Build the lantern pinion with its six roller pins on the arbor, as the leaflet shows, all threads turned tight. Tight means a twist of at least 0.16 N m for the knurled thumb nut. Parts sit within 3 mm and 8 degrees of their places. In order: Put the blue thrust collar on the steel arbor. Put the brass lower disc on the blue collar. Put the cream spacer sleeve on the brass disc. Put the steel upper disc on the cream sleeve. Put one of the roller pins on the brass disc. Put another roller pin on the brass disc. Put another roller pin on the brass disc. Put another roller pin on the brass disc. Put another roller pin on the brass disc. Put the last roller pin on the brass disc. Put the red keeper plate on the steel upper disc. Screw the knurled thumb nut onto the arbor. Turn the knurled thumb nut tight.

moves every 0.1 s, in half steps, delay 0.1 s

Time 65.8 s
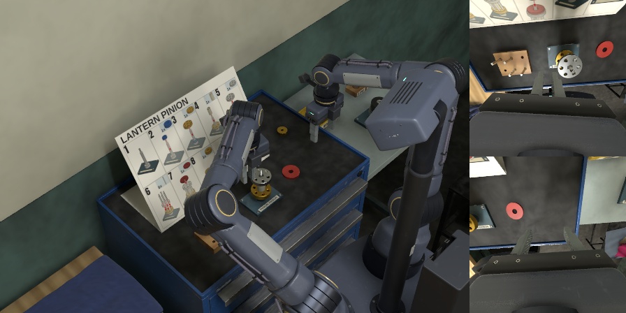C547 R553852604500600500572500569065e617771564 L497848554500600500584500555015e479786478

L462534424
L474538445
L487536470
L495524489
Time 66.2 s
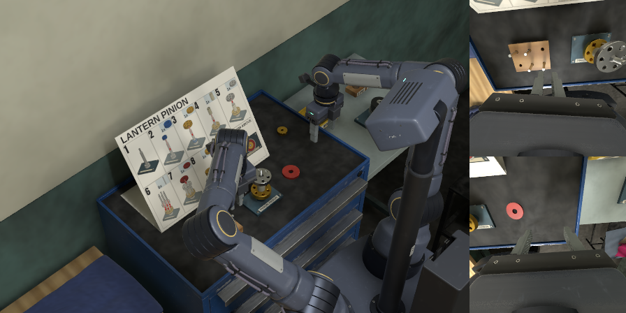C547 R553852604500600500572500569065e617771564 L489855539500600500584500555015e480784462

hold
hold
hold
hold
hold
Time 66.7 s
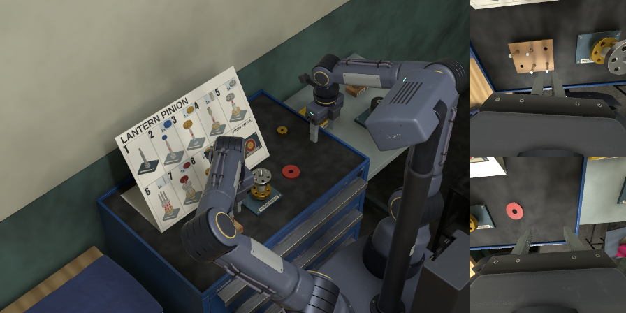C547 R553852604500600500572500569065e617771564 L489859538500600500584500555015e479784462

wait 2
L502510499
L502522499
L499528498
L499526498
L501516497
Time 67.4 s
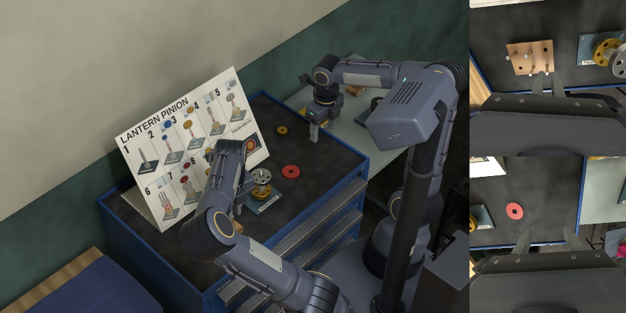C547 R553852604500600500572500569065e617771564 L488862538500600500584500555015e478785463

hold
hold
L502498499500498500485
Le493506500
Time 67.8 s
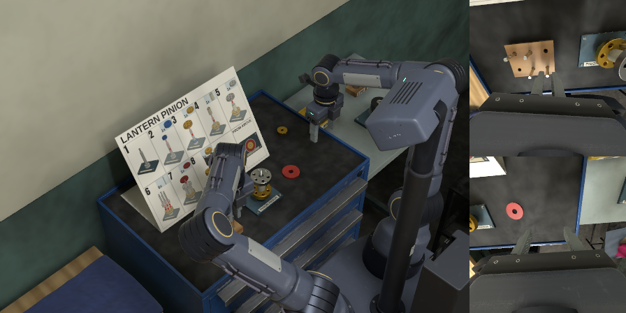C547 R553852604500600500572500569065e617771564 L488864538500600500584500555015e478786463

L502498499500500500500
hold
hold
hold
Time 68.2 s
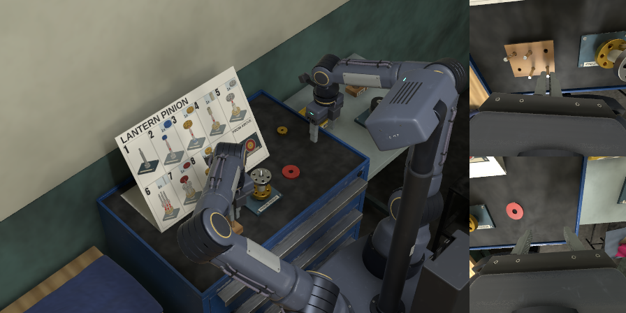C547 R553852604500600500572500569065e617771564 L488864538500600500583500555006e477786463

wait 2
L501482497
L501462497
L502444499
L503436501
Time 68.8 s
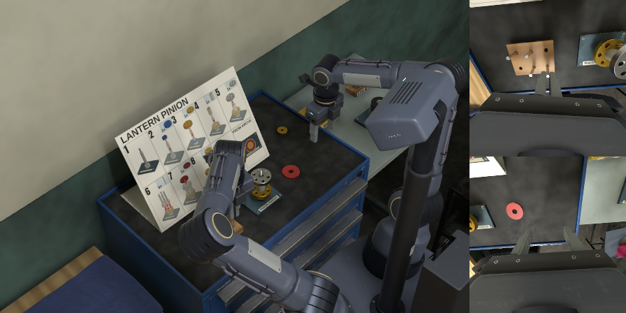C547 R553852604500600500572500569065e617771564 L488861538500600500583500555006e478785462

L506422505
L515416514e512490511
L534428532e500500536
L552446551
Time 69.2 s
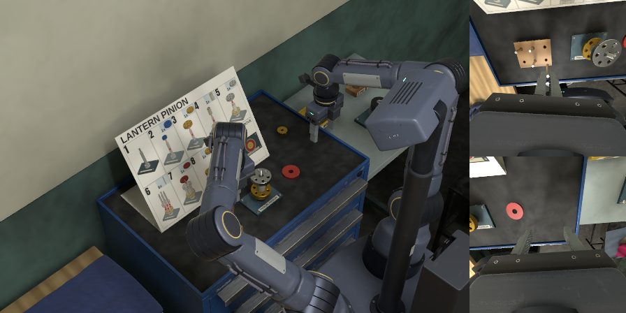C547 R553852604500600500572500569065e617771564 L489846539500600500583500555006e482782462

L563462564
L565470567
L564476565
L558482557
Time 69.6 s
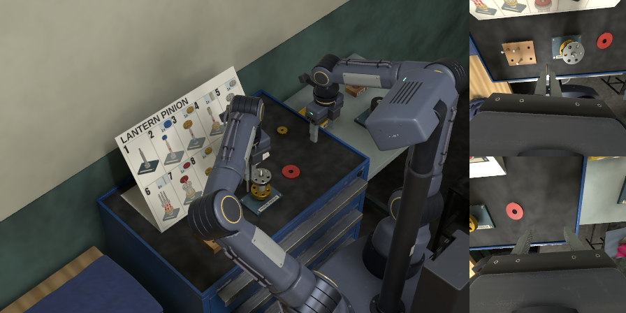C547 R553852604500600500572500569065e617771564 L501837552500600499583500555006e482783476

L539504539e503514551
L521522520
L505522504
hold
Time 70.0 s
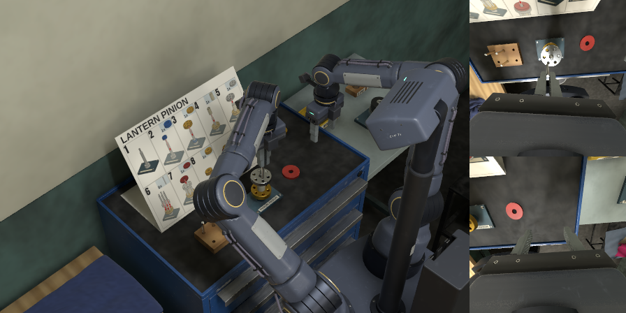C547 R553852604500600500572500569065e617771564 L509837561500600499583500555006e484785487

L501500497
hold
L502500499
L501504497
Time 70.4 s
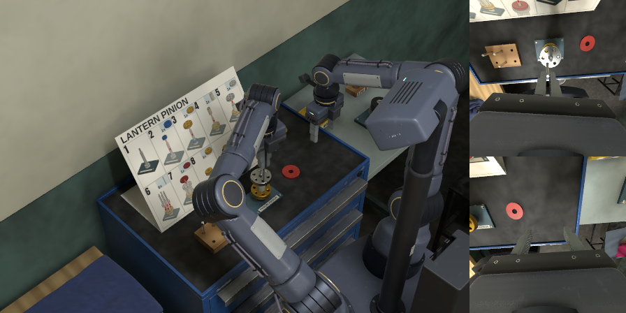C547 R553852604500600500572500569065e617771564 L509838561500600500583500555006e483785487

L499510496
L499512496
L501510497
hold
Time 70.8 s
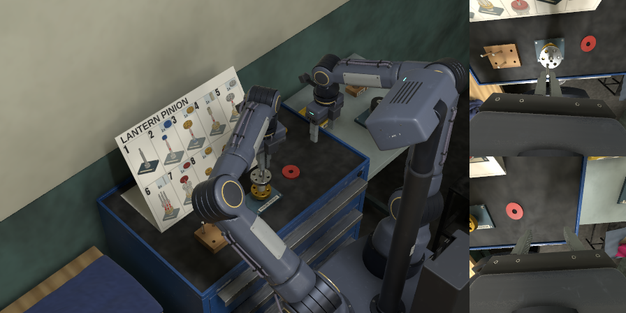C547 R553852604500600500572500569065e617771564 L509840561500600500583500555006e483786487

L501502497
hold
hold
L502518499
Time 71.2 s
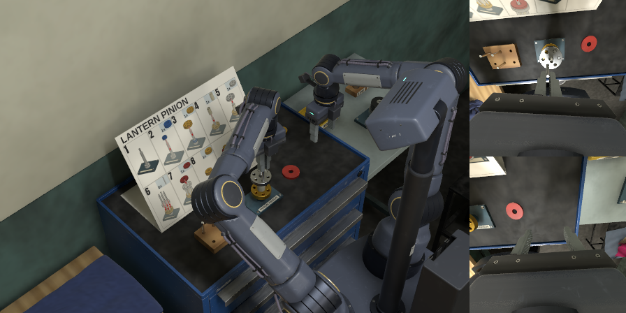C547 R553852604500600500572500569065e617771564 L509841561500600500583500555006e483786487

L502538499
L501550497
L501550497
L501540497
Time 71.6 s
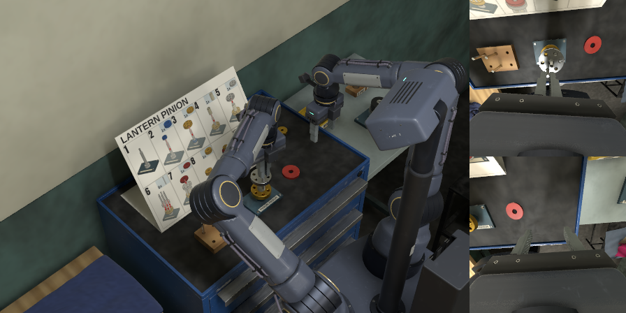C547 R553852604500600500572500569065e617771564 L509849561500600500583500555006e482787487

L501526497e489512505
L501512497
hold
hold
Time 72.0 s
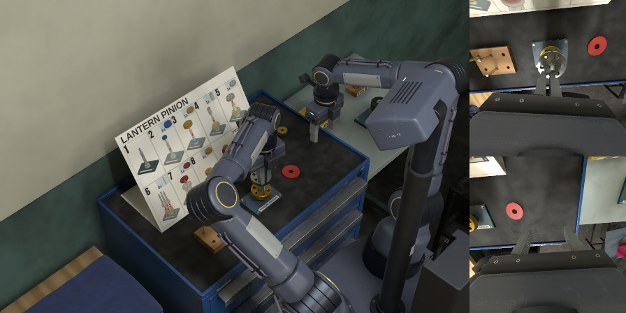C547 R553852604500600500572500569065e617771564 L509854561500600500583500555006e480789488

L501498497500500500510
L501498497500500500509
hold
hold
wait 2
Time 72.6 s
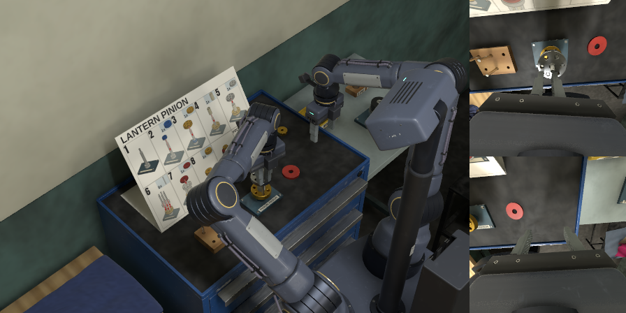C547 R553852604500600500572500569065e617771564 L509854561500600500583500555015e480789488

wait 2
L501478497
L497462495
L472464480500496500500
L444482464500492500500
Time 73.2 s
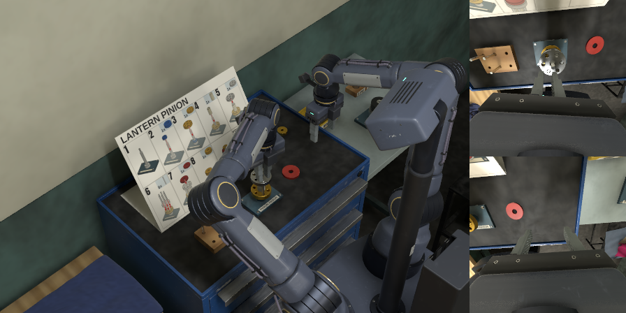C547 R553852604500600500572500569065e617771564 L509849560500600500583500555015e481788487

L422498449500490500500e484494434
L418510444500490500500e482498432
L417518443500490500500e486498434
L416520444500488500500e493498437
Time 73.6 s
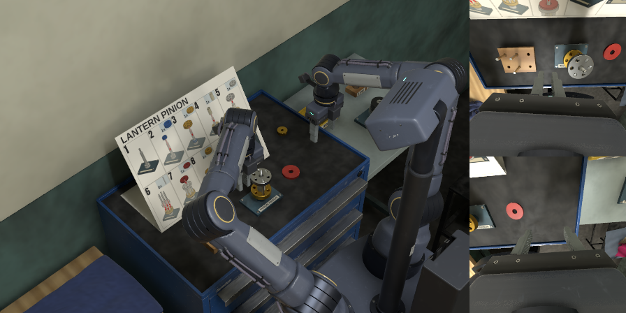C547 R553852604500600500572500569065e617771564 L493849550500600500579500561015e479786475

L421522448500488500500e495500447
L428526452498488501500e496502455
L452532465498492501500
L475534481501494502500
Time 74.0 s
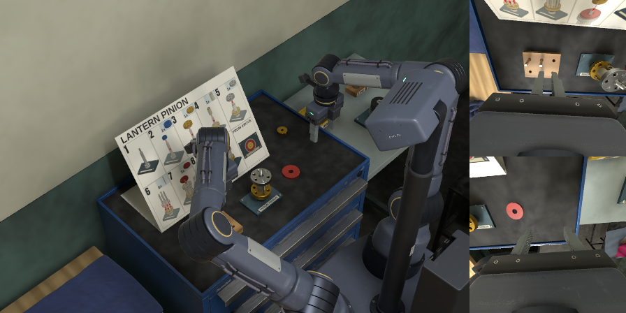C547 R553852604500600500572500569065e617771564 L477855540501600500574500567015e477786463

L490522492
L498508497500498500500
hold
hold
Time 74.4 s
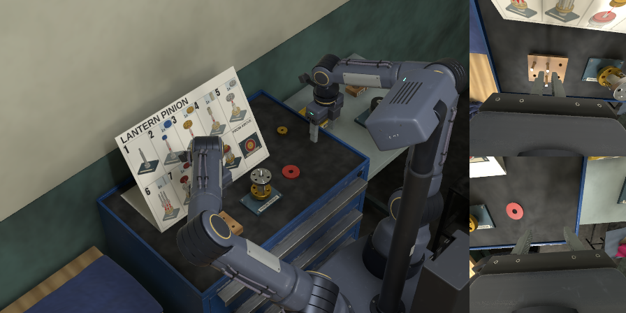C547 R553852604500600500572500569065e617771564 L475859539501600500572500569015e477786461

L502510499
L502522499
L502528499
L502524499
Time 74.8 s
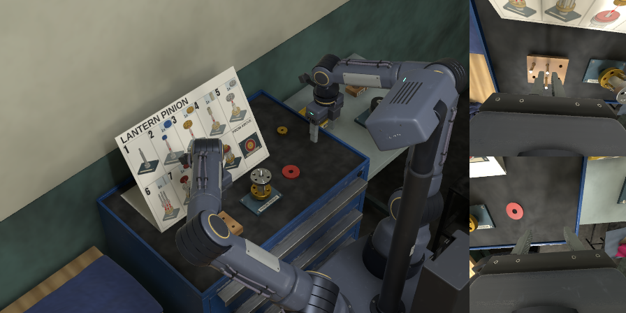C547 R553852604500600500572500569065e617771564 L475862539501600500572500569015e476787462

L502514499
hold
hold
L502498499500500500485
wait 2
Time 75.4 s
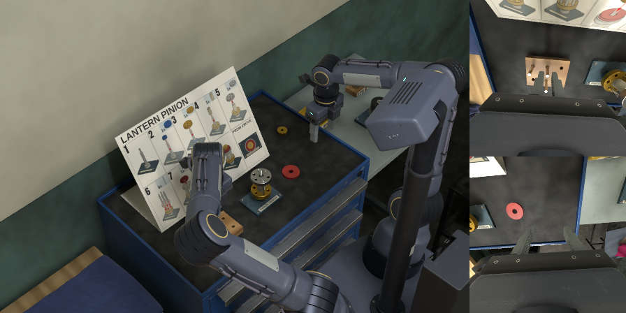C547 R553852604500600500572500569065e617771564 L475864539501600500572500569015e475788463

hold
hold
hold
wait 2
L501482497
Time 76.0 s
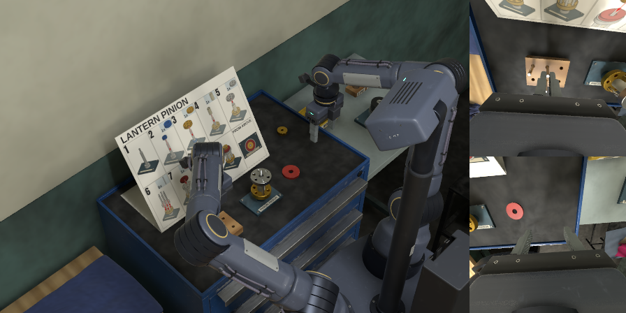C547 R553852604500600500572500569065e617771564 L475864539501600500572500569006e475788463

L501462497
L502442499501498502500e513488494
L502430499500496500500e514488495
L500416500500494500500e518484498
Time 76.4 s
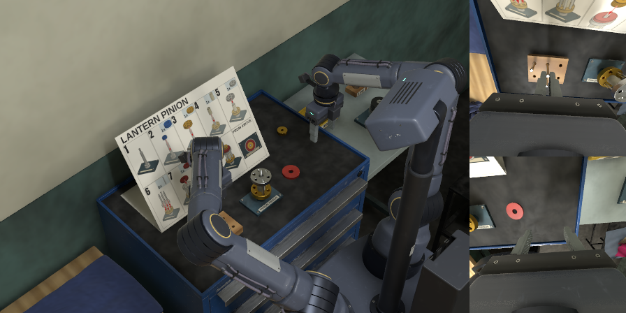C547 R553852604500600500572500569065e617771564 L475858539500600500572500569006e477786462

L507408503500494500500e519484504
L527414515500492500500
L552434530498492501500
L569458545498492501500
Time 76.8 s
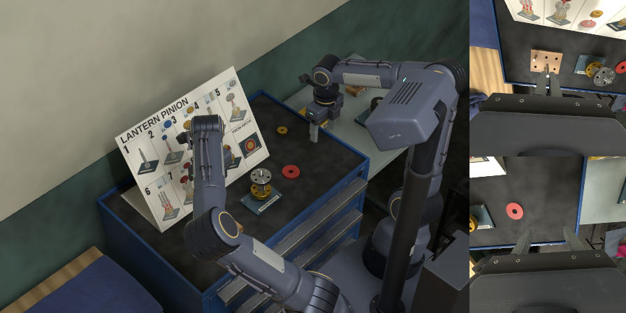C547 R553852604500600500572500569065e617771564 L477840540501600500569499573006e481783462

L581474551500492500500
L585482553502492499500
L584484552502494499500e507506563
L584484552500492500500e510508571
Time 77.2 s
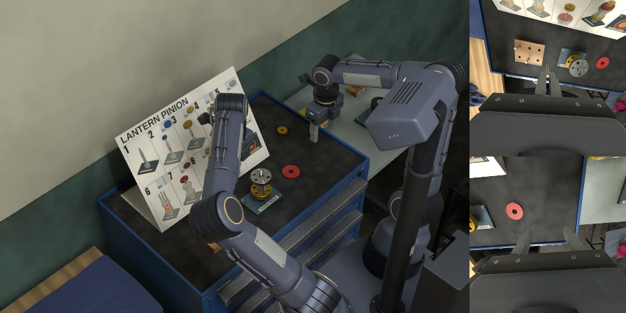C547 R553852604500600500572500569065e617771564 L492834550500600500564500577006e483782473

L581488551500492500500e516506569
L575500546500494500500e519506562
L562516537502496499500e515510550
L538532520e506510530
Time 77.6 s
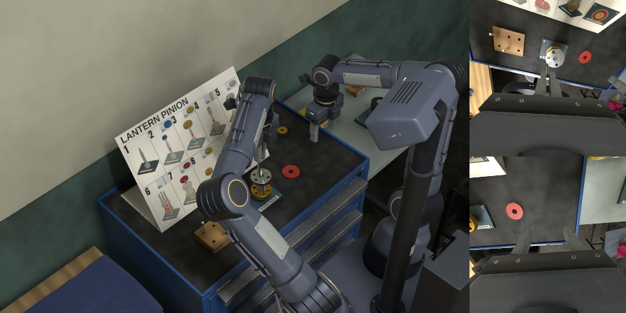C547 R553852604500600500572500569065e617771564 L508832561500600499560501580006e486783487

L515536507e496508512
L502524499
hold
L501500497
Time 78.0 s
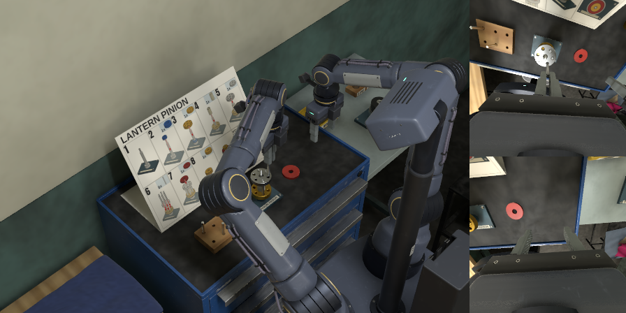C547 R553852604500600500572500569065e617771564 L513838564501600500560500580006e487785491

hold
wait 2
L499504496
L499508496
L499510496
